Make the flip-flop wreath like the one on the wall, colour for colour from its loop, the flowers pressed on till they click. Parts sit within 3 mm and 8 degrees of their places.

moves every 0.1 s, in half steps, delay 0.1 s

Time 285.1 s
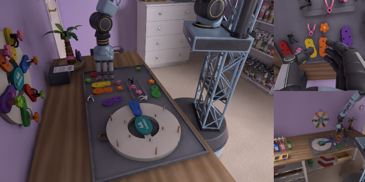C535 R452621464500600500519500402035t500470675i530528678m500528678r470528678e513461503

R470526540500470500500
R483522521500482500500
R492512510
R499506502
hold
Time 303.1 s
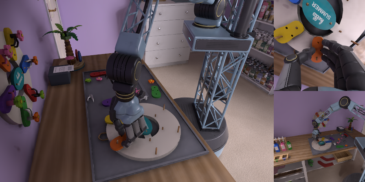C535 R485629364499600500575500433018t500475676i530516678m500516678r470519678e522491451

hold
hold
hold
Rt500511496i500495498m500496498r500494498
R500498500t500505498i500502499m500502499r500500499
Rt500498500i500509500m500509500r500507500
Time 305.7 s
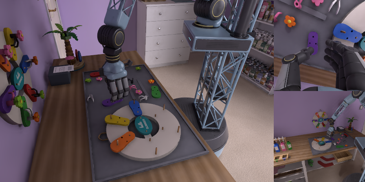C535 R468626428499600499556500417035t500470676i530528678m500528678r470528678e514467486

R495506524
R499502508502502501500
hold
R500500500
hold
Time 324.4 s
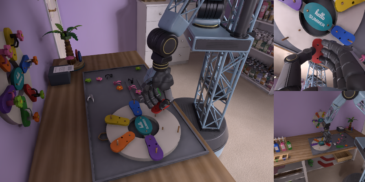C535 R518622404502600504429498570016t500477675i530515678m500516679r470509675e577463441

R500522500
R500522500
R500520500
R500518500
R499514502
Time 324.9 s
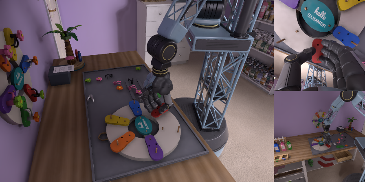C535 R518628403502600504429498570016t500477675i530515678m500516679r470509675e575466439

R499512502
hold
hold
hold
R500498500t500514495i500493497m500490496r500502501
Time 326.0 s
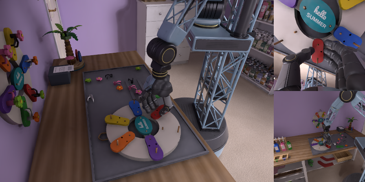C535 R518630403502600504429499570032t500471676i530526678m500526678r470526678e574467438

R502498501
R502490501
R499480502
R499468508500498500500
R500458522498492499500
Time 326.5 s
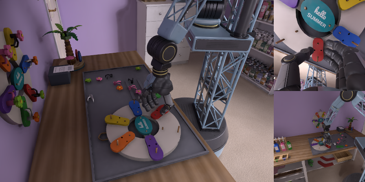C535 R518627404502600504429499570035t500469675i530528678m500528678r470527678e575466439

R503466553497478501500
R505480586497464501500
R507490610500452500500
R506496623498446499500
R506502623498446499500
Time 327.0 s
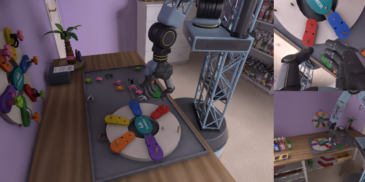C535 R519621424500600503411499545035t500469675i530528678m500528678r470528678e571454452

R506504616498450499500
R506508601500456500500
R505514588500462500500
R502520565501472498500
R502522546501480498500
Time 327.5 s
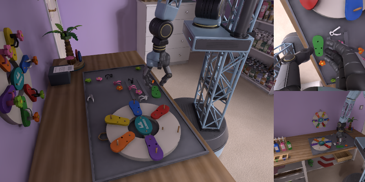C535 R521624451499600501400499505035t500469675i530528678m500528678r470528678e557446470

R501518524500490500500
R501510509
R501502503500500500500
hold
hold
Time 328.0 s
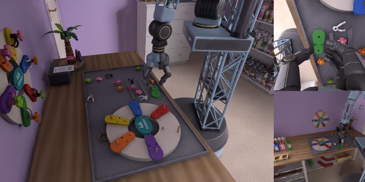C535 R521627456500600500400500498035t500469675i530528678m500528678r470528678e551447473

R500500500
hold
hold
R499514504r500499500
R498528506499498497500
R497534503t500504500i500499500m500498500r500498500
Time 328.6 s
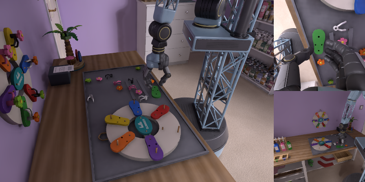C535 R521629456500600500400500498035t500469675i530528678m500528678r470527678e550447473

R497530501500500500500t500499500i500501500m500501500r500501500
R502524501t500503500i500499500m500498500r500498500
R501516498t500500501m500500501r500501500
R500508500
Rr500501500
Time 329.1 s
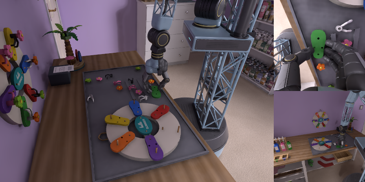C535 R520635456500600500400500498032t500471676i530527678m500527678r470526678e543453470

hold
Rm500500499
Rt500502499m500497499r500499500
Rt500506499i500496500m500494499r500495500
Rt500506500m500495500
Rm500496500r500495500
Rt500504500i500496500m500496500r500495500
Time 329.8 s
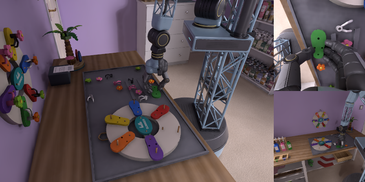C535 R520635456500600500400500498025t500475676i530524678m500522678r470524678e543453470

Rt500505500m500496500r500495500
Rt500505500i500496500m500496500r500495500
Rt500502500i500501500m500496500r500495500
R500500500t500504498i500499499m500499499r500498499
Rt500510496i500495499m500495498r500495498
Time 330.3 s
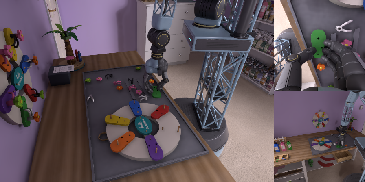C535 R520635456500600500400500498018t500478676i530522678m500519678r470519679e543453470

Rt500517493i500492498m500492497r500492497
Rt500518493i500491498r500491497
Ri500491497
hold
Rm500491497
R500492500
R500482496500498500500
R502468484500492500500
R503458469500486500500
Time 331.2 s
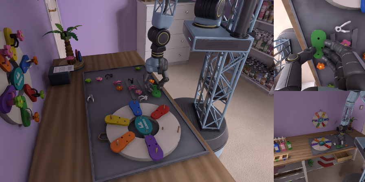C535 R520632455500600500400500496017t500478676i530522678m500519678r470519678e544452471

R506454446500476500500
R507454426500464500500e555482485
R510460403500454500500e553492475
R512466387500448500500
R513476378500444500500
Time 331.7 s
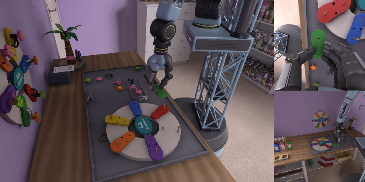C535 R522621436500600500406500466017t500478676i530522678m500519678r470519678e557446469

R512484376500442500500
R512492376500442500500
R512496376498444499500
R512500380498444499500
R510500386498446499500
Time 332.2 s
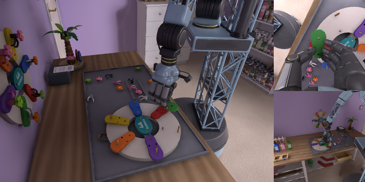C535 R526618403501600501437501423017t500478676i530522678m500519678r470519678e561452459

R509500399497454501500
R509502416497462501500
R508506436498470499500
R505506455498478499500
R501504475498488499500
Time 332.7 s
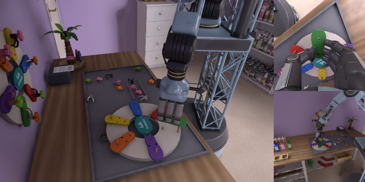C535 R528619379501600501470501405017t500478676i530522678m500519678r470519678e558461449

R502502490
hold
hold
hold
hold
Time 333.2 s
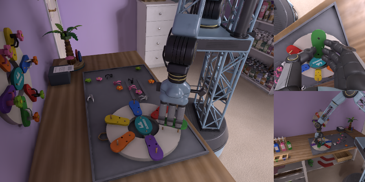C535 R528620377501600500473500404017t500478676i530522678m500519678r470519678e557463448

hold
R499504504499498502500
R497508507
R500508506
R499506502
R500508500
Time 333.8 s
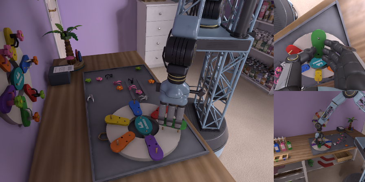C535 R528621378500600500474500404017t500478676i530522678m500519678r470519678e557463448

R500510500
R500514500
R500520500
R500524500
R500524500
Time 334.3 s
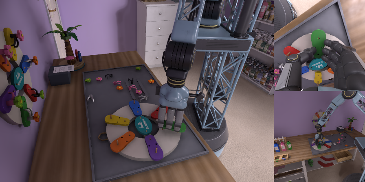C535 R528625378500600500474500404017t500478676i530522678m500519678r470519678e556466446

R502520501
R500516500
R499514502
R499512502
hold
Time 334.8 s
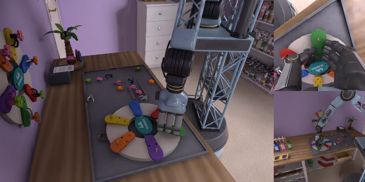C535 R528630378500600500474500404017t500478676i530522678m500519678r470519678e555469444

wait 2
Rt500515494i500492497m500493497r500493497
R500496500t500506496i500497498m500499498r500499498
Rt500495499i500503499m500506499r500506499
R502496501t500492500i500505500m500508500r500509500
R502494501t500490501i500506501m500509501r500509501
R500490500t500494501i500504501m500505501r500505501
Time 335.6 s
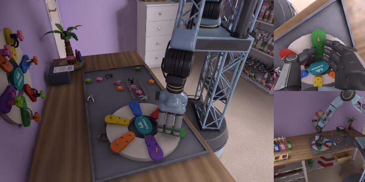C535 R528630378500600500474500404024t500476675i530524677m500523677r470523678e555469444

R499482502i500501500
R499476502
R500482500
hold
hold
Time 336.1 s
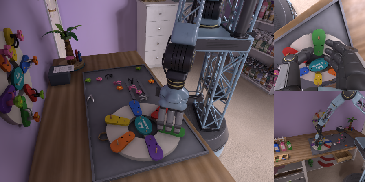C535 R528626378500600500474500404035t500470676i530527678m500528678r470528678e556466446

hold
Ri500501500
Rt500491504i500513503m500509503r500514503
Rt500470507i500546504m500529506r500545503
Rt500450503i500577491m500549502r500576490
Rt500449497i500572482m500549497r500572482
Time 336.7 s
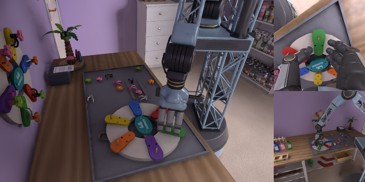C535 R528626378500600500474500404054t500461680i530544682m500539682r470544682e556467446

Rt500462493i500545481m500535494r500546481
Rt500480495i500519489r500520488
Rt500490497i500513490r500514489
Ri500510492
R499496502t500499499m500499500
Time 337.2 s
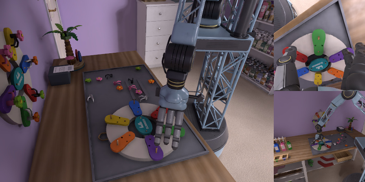C535 R528626378500600500474500404152t500410677i530617663m500589678r470618662e556467446

R499490502t500504500m500495500
R498484506500502500500t500508500m500492500
R487482523500512500500t500510499m500490499
R475482542499524502500t500510499m500490499
R463486563497536501500t500509499m500490499e502472527
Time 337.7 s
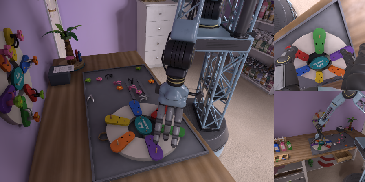C535 R527623380500600500470500404142t500416677i530624657m500581678r470625657e556464448

R452492578498546499500t500507500m500490500e495474530
R442496595498554499500t500506500m500490500
R433498605500558500500t500506500m500489501
R434500609500562500500t500507499m500489500
R435500608499562502500t500508499m500488500
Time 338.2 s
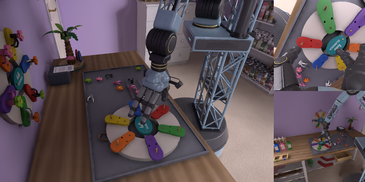C535 R513621402499600498432498427115t500427676i530624657m500565678r470625657e554457457

R434500609499562502500t500508500m500488500
R434498609500562500500t500508500m500489500
R432500609502562501500t500509500m500489500
R434500609502562501500t500509500m500489500
R435500608501560503500t500510500m500488500
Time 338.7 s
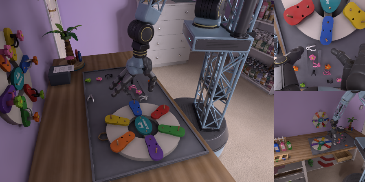C535 R495621431497600499403497477087t500438676i530624657m500548678r470625657e547453466

R434500609501560503500t500510500m500488500
R432500609501562503500t500509500m500488500
R432498609499562502500t500510500m500488500
R434498609500562500500t500511500m500490500e469510518
R435500608502562501500t500512500m500495500e468514511
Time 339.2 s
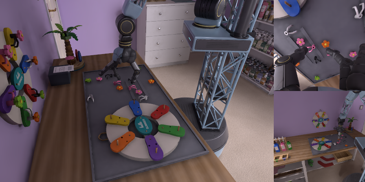C535 R477621460496600501406496534056t500451676i530624657m500530678r470625657e539453474

R437504602502560501500t500512500m500497500e463518511
R437510600502556501500t500512500e459524512
R446514589502550501500t500512500e460528510
R455518571501540503500t500502499m500496499
R467522552501528503500t500506498i500496503m500488496r500495504
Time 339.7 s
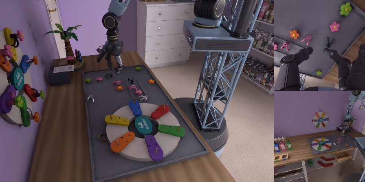C535 R460623487497600503438496578033t500468676i530624657m500524678r470625657e528458478

R480524535502518501500t500502500i500501500m500499500r500500499
R490516515502510501500t500504500m500503501r500501499
R499508504t500503501
R500502500t500503499i500499501m500496498r500499501
Rt500500501i500501500m500502500r500500501
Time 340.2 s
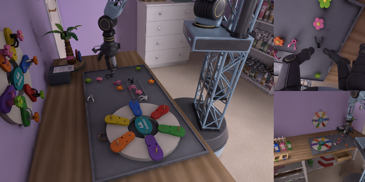C535 R455628496497600504451495587026t500473675i530624657m500522678r470625657e522463479

Rt500501501m500502501
Rt500500501
Rt500501500
hold
hold
R504514501
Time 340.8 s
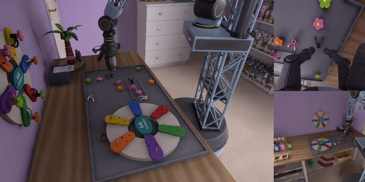C535 R455628496497600505451494587026t500474676i530623658m500523678r470625657e522463479

R504528501501498498500
R502536501
R500532500
R502524501
R500516500
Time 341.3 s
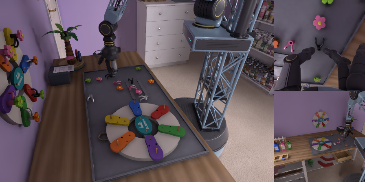C535 R456634496498600505450495586026t500474676i530623658m500523678r470624657e518467479

R500508500
hold
hold
Rt500502500m500498500
Rt500505500m500495500
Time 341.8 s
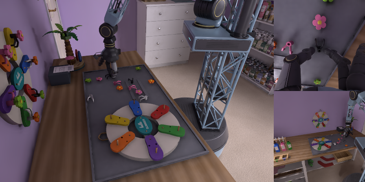C535 R456636496498600505450495586026t500474676i530623658m500523678r470624657e517469479

Rt500505500m500495500
Rt500505500m500494500
Rt500505500m500494500
Rt500505500m500494500
Rt500502500m500498500
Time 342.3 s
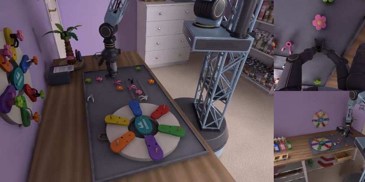C535 R456636496498600505450495586013t500480676i530623658m500516679r470624657e517469479

Rt500503499i500500499m500495498r500498502
Ri500497502r500494505
Rt500504498i500496503m500493497r500493506
Ri500498501r500494505
R501492498i500501499m500494498r500494504
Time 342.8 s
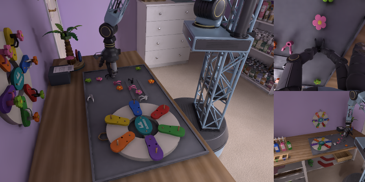C535 R456636496498600505450495586011t500481676i530615665m500515678r470619662e517469479

R501482496500496500500
R502470484500488500500t500504499i500504497r500496503
R503462469500478500500r500497502
R507458445501464498500
R509458426501452496500
